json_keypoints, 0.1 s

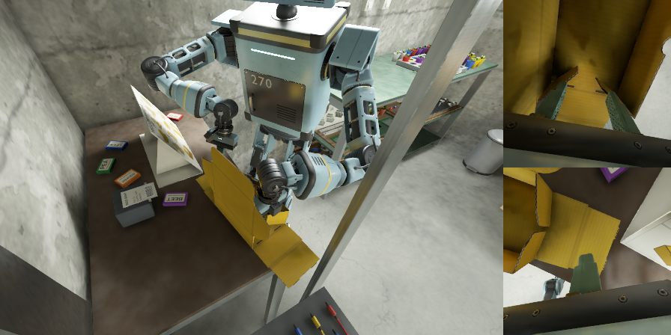R 356 -80 103, 24 -5 -97, 22 -97 11, 0. L 479 204 84, -4 -5 -100, -95 33 2, 61. Base. Camera 870 388 719, -62 -38 -69, -54 84 2
{"right": {"points": [327.8, -74.1, 219.8, 354.1, -70.8, 102.3, 358.6, -90.1, 104.4]}, "left": {"points": [484.5, 210.2, 203.2, 440.9, 217.2, 84.5, 517.7, 190.7, 82.5]}, "base": [0.0, 0.0, 0.000]}

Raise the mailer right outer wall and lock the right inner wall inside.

{"right": {"points": [328.4, -98.5, 206.1, 352.2, -95.3, 88.2, 352.5, -115.3, 89.4]}, "left": {"points": [483.6, 210.3, 191.9, 437.5, 218.2, 74.1, 514.7, 191.2, 70.5]}}
